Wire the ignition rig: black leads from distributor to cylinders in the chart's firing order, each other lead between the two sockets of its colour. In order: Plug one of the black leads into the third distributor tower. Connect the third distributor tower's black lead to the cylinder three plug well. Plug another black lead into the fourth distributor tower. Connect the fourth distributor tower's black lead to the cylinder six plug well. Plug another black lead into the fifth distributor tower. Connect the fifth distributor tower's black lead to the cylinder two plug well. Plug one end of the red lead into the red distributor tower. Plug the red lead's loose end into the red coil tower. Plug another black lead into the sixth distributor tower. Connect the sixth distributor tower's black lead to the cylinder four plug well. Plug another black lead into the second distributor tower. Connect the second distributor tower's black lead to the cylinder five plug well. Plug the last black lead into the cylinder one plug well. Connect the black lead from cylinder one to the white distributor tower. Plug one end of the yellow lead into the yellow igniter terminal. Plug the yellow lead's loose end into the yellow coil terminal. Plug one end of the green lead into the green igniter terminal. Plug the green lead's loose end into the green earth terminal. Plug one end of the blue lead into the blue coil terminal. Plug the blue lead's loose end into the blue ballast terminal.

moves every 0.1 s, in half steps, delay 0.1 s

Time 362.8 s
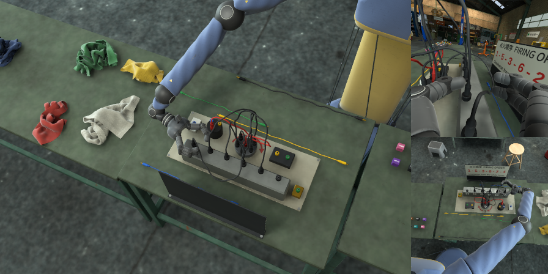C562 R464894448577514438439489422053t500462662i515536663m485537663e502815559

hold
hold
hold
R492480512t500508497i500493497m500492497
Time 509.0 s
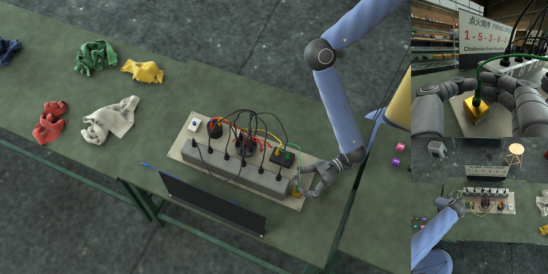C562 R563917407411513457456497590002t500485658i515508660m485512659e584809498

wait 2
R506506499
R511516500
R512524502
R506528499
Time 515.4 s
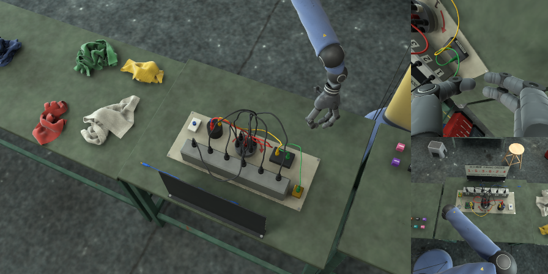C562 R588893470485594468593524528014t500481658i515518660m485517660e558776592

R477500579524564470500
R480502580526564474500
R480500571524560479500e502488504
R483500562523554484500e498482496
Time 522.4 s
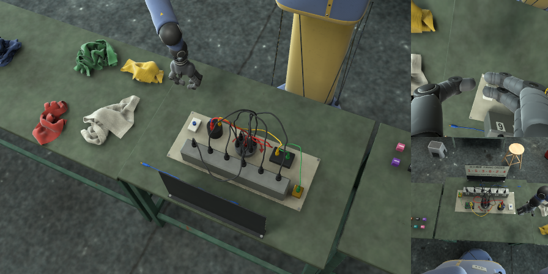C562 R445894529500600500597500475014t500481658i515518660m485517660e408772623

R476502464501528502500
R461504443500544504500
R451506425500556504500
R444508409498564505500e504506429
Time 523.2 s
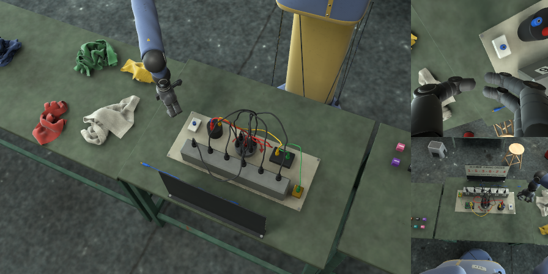C562 R422898494496600502546503411014t500481658i515518660m485517660e411775593

R441516392493564509500e526526402
R443516392493562509500e531526400
R445518391494560511500
R448524392494558511500
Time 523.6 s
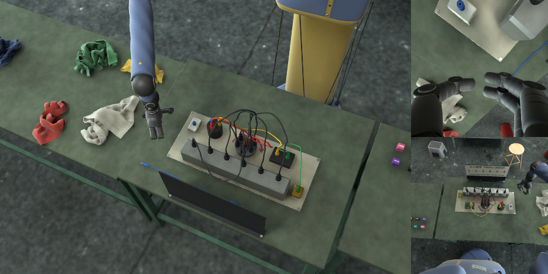C562 R409903469491600502500502400014t500481658i515518660m485517660e418780570

R449534396491556510500
R454552407491550510500
R461568419493540509500
R477580445494524507500e567560413
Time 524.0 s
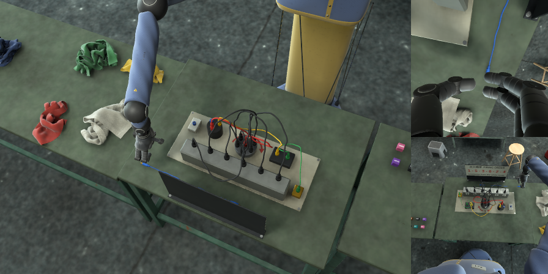C562 R399915448488599503462498407014t500481658i515518660m485517660e431791546

R491580473496510506500
R496568491
R500548496
R501524497
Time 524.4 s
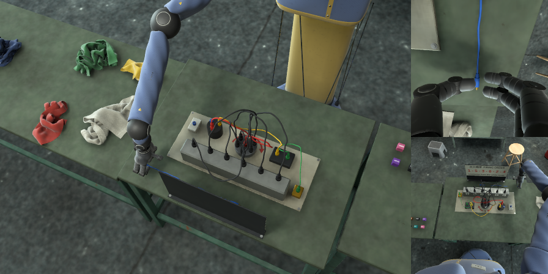C562 R397930444486599502458496409014t500481658i515518660m485517660e440800537

hold
hold
R503496503498500501500
R503496503
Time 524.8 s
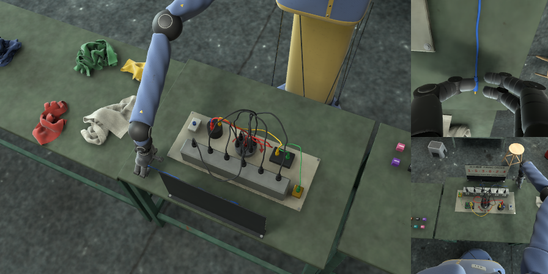C562 R397932443485599501458495409014t500481658i515518660m485517660e440801538

hold
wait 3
R503494503
hold
hold
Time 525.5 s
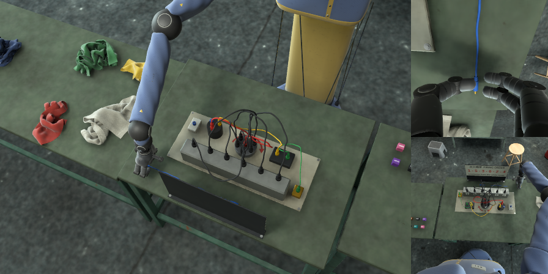C562 R397931444485599501458495409014t500481658i515518660m485517660e439801538

R503496503
hold
R502498506
R501500508
R500502511
R502502510
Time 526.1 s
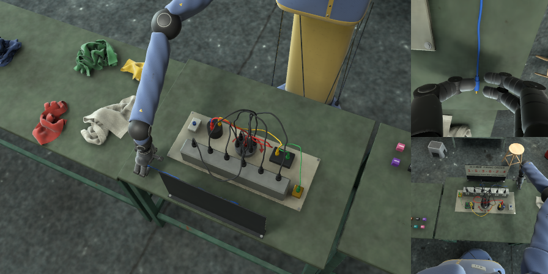C562 R396932445485599501458495409014t500481658i515518660m485517660e439801539

R501502508501500502500
R498504505
R498504505
R498504505
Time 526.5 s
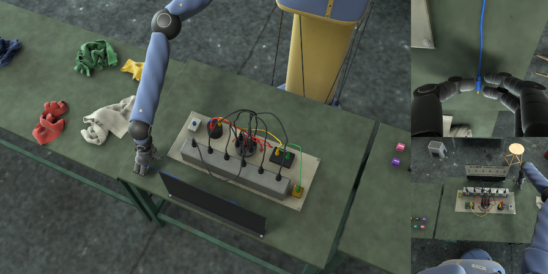C562 R395934446485599502458495409014t500481658i515518660m485517660e439802539

R495502504
R495504504
R498504505
R498504505
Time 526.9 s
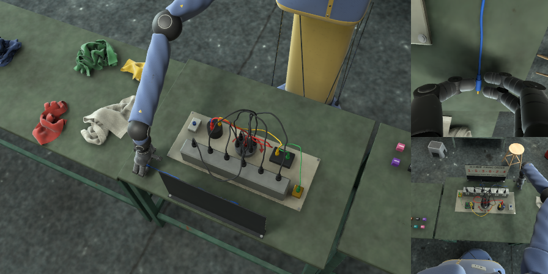C562 R394936446485599502458495409014t500481658i515518660m485517660e440803539

R495504504
R495504504
R503496503
hold
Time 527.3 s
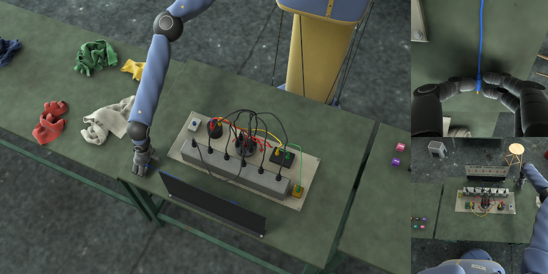C562 R393936446485599501458495409013t500481658i515517659m485517660e440804539

Ri500501502
R503496503
hold
Ri500502501
Ri500502501
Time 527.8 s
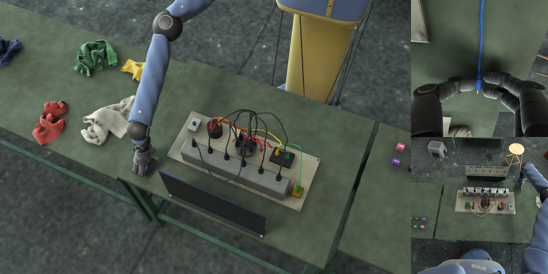C562 R393936447485599501458495409013t500481658i515517659m485517660e440804539

R503498503
R503500503
hold
R503500503
Ri500502502
hold
Rt500501500i500501502m500498500
Rt500505500i500496501m500495500
R503498503
Rt500504500i500496501m500495500
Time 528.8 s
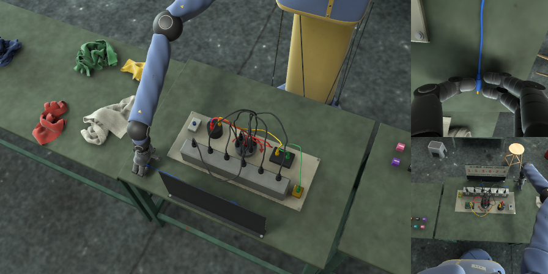C562 R393936446485599501458495409009t500484658i515516659m485515660e440804539

Rt500497501i500496501m500495500
R503498503i500499501m500500499
Rt500502498i500499499m500498498
Rm500500499
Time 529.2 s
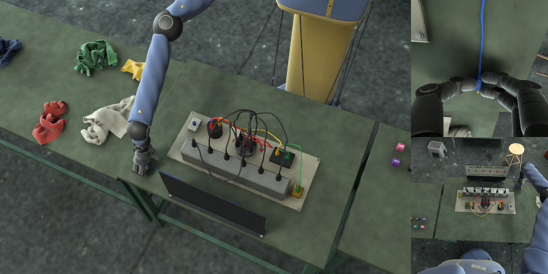C562 R393936446485599501458495409007t500482659i515512660m485512660e440804539

Rt500505498m500498500
hold
Rm500498499
R503496503t500502499i500499500m500497499
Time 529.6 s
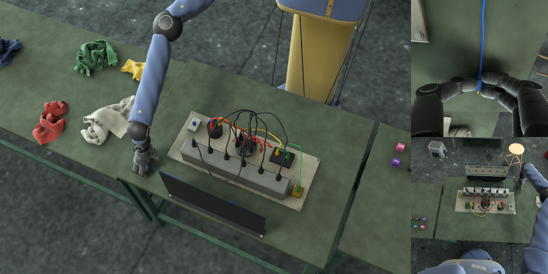C562 R393936447485599501458495409005t500485658i515513659m485512660e440804539

hold
R502490504
R492472508
R481450512
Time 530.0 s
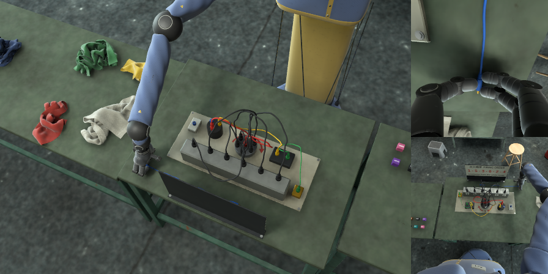C562 R393935447485599502458495409005t500485658i515513659m485512660e439803540

R473430518498500501500
R464414522493500499500e463452535
R458402529486500497500e445442565
R457398531478500494500e436448595
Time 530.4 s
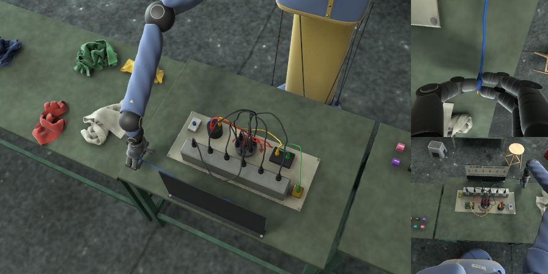C562 R385920451485599498458491410005t500485658i515513660m485512660e427791553

R458402533473500492500e438460611
R459404531471502493500
R459402532468502492500
R458400533463500490500
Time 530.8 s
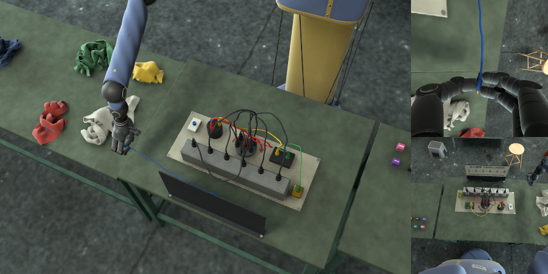C562 R375898457489597478457475413005t500485658i515513660m485512660e414782580

R455396537459500489500
R454390539456500488500e475488635
R455390543454502485500e485488634
R459390548452504484500e489494633
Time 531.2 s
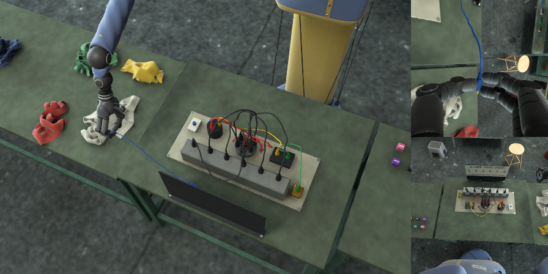C562 R365875464495586450453454425005t500485658i515513660m485512660e408778612

R469396559453508481500e499502637
R480398570451512477500e505500639
R497412586455516471500e516492645
R521430600460518467500
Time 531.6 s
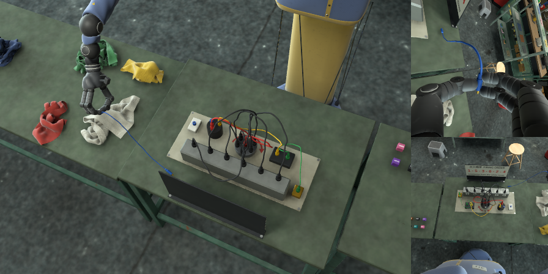C562 R358853477501565424440440448005t500485658i515513660m485512660e410776644

R542454604467522464500
R562482604477522462500
R580502596484520461500
R594518584486516462500
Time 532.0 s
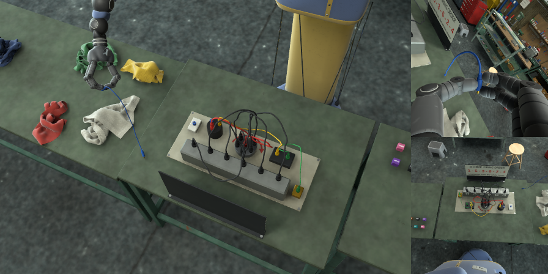C562 R368845500502548412418450471005t500485658i515513660m485512660e418769673

R601530568488512466500
R606540555489510470500t500502500m500497498
R610546545491506473500
R611550536492504475500
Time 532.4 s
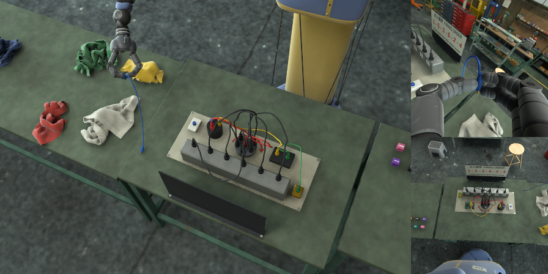C562 R391852513503540409406470483005t500485658i515513660m485512660e423764685

R614554528492502477500
R613554521494502481500t500503498i500497499m500496498
R611554516495500483500t500504498
R611556511493498483500m500495498
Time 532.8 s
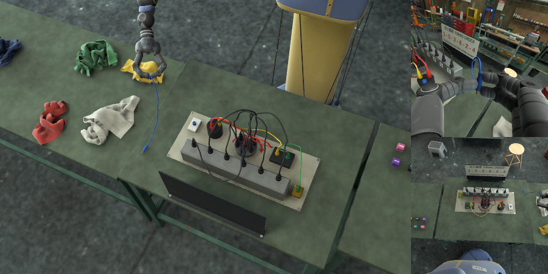C562 R415864519507535407402485487005t500485659i515513660m485512660e423765684

R612558509494498485500t500505497i500496498m500495497
R609558506494498485500m500494497
R612560503494498485500t500506497
R611560501492498486500i500495498
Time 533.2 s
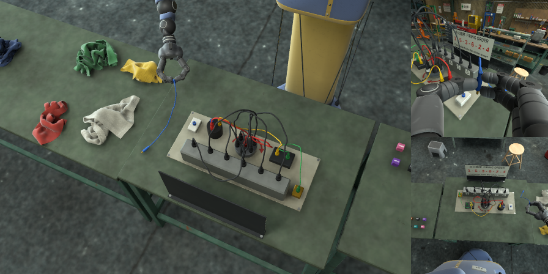C562 R439878520512530405401496486005t500485659i515513660m485511660e419773675

R610560493490498487500e478570433
R609560484489496489500t500508496i500494498m500493496e481582419
R589556460485496495500e484594407
R568554434481496502500i500493497m500492496e492608395
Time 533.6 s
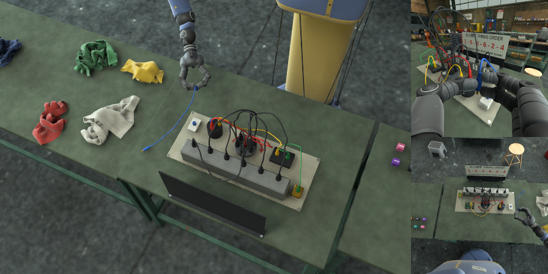C562 R462891518516521404401503484004t500485659i515512660m485512660e415791658

R544544418481496506500t500509495i500493496m500491495
R529536416486498508500
R520528424492500508500
R512518441498500505500
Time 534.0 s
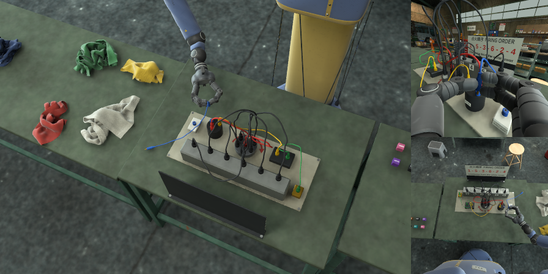C562 R471901500518510402402497482004t500485659i515512660m485512660e415810639

R508510462
R505504485501500502500
hold
hold
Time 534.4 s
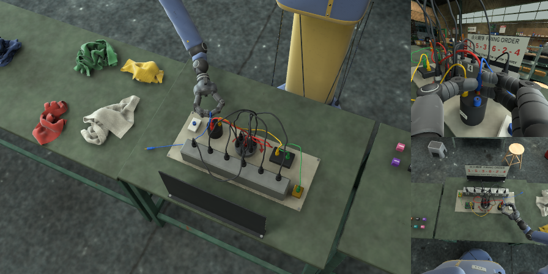C562 R472904492518510402402495482004t500485659i515512660m485512660e416812635

hold
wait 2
R502498499
hold
hold
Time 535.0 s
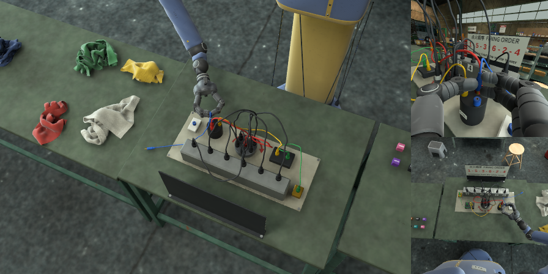C562 R472904492518510402402495482004t500485659i515512660m485512660e416812635

hold
R503498501
R503502503496500502500e501506491
R502506504494500501500
R502506504493500499500
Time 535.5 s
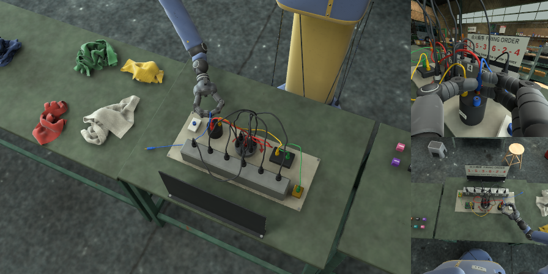C562 R472904493518508402402495482004t500485659i515512660m485512660e416814633

R500504504493502499500
R502506506494502501500
R503506503496500500500
R504504498
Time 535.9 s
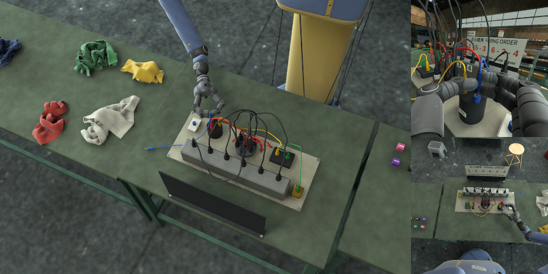C562 R472906493517504402402494482004t500485659i515512660m485512660e417817632

R503502497498500501500
R503502497
R503502497
R503502497
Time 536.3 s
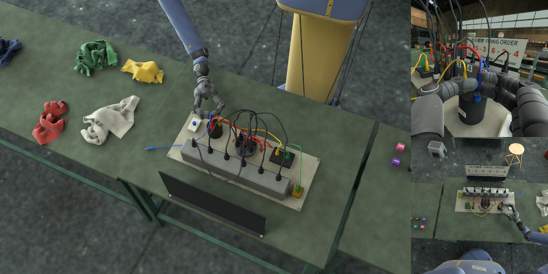C562 R472907492518503402402494482004t500485659i515512660m485512660e418819631

R503502497
R503502497
R504502494
R503496501
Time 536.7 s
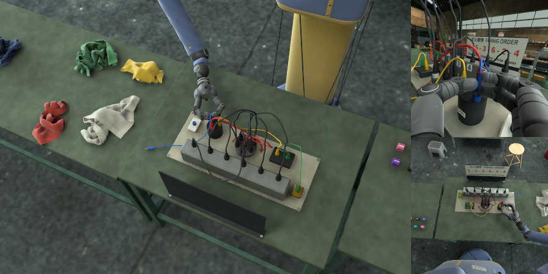C562 R472908491518503402402494482004t500485659i515512660m485511660e418820630

Rm500492496
hold
hold
hold
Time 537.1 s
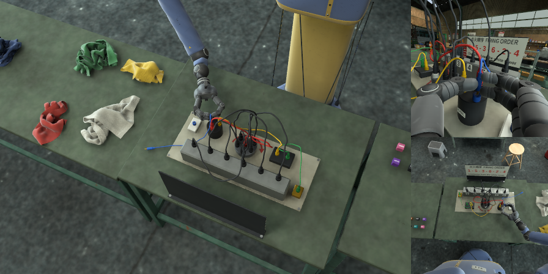C562 R472908491518503402402494482004t500485659i515512660m485512660e418819631

hold
hold
R504498500
R505500502
R503502503
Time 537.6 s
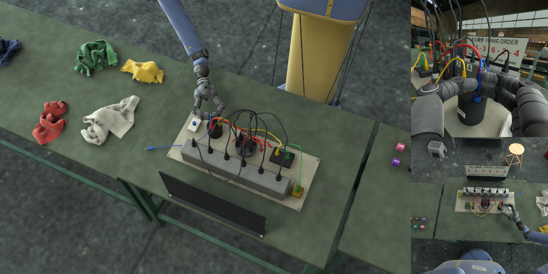C562 R472908491518503402402494482004t500485659i515512660m485512660e418820631

R503502503
R503502501
R503504501
R503504501
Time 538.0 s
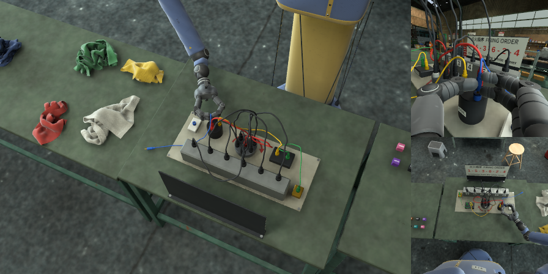C562 R472909492518503402402494482004t500485659i515512660m485512660e418820630

R503504501
hold
R503496501
hold
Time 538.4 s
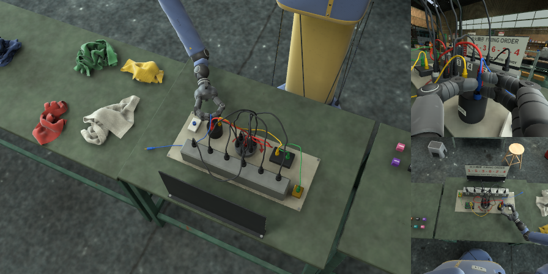C562 R472909492518503402402494482004t500485659i515512660m485512660e418820630

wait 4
Rt500507496i500494496m500494497
Rt500502499i500498499m500498499
Rt500499500i500501500m500501500
Rt500498500i500502500m500502500
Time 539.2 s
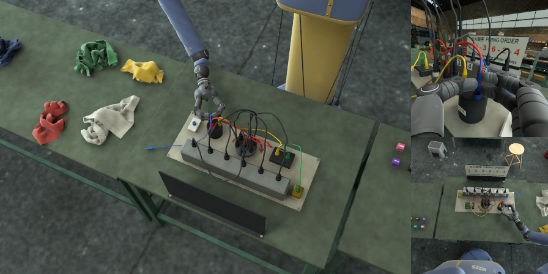C562 R472909492518503402402494482004t500485659i515512660m485512660e418820631

Rt500496500i500504500m500504500
hold
R503498501i500503500m500503500
hold
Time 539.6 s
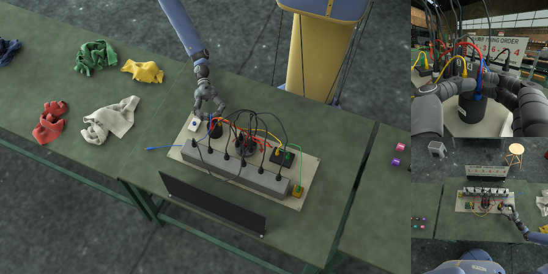C562 R472909492518503402402494482012t500481659i515516660m485515660e418820630

hold
R504496500504500500500
R504494498507500501500t500501500
R503490497510500502500
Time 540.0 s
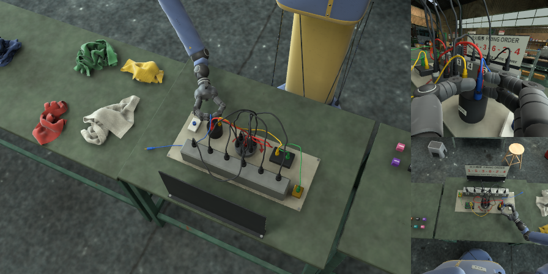C562 R472909491517505402402495482013t500481659i515517660m485516660e418819631

R504488494510500502500t500502500i500499500
R503486492510500502500t500503499i500498499m500498500
R504488494510500502500t500501500i500499500m500500501
R504492498t500502499i500498499m500498499
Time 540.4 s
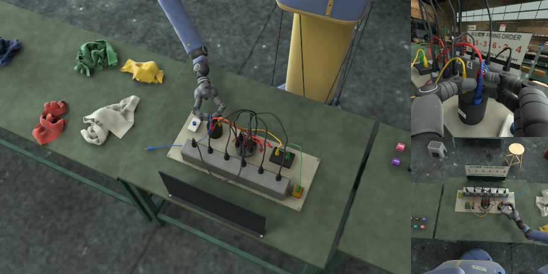C562 R472907490517513402402494482009t500484658i515516660m485515660e416814632

Rt500500501i500499500m500499500
R502496499t500499500m500499500
Ri500496500
Ri500495500
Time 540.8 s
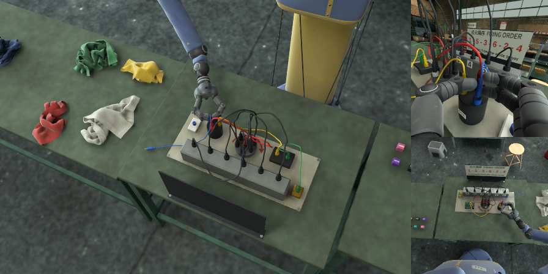C562 R472907490517514402402494482009t500483659i515514660m485515660e416814633

hold
Ri500495500m500501500
Ri500499500m500499500
Rt500506497i500496498m500495498
